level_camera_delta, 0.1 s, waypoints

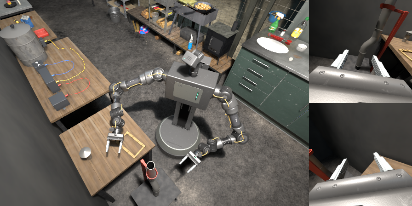R -285 1143 432, -10 24 -97, -100 -4 9, 77. L 230 1297 366, -76 21 -62, -63 0 78, 70. Base. Camera 2109, 0 80 60, 100 0 0

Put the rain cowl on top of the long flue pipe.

R444527524515509498501 L500500500500500500500 B501500500
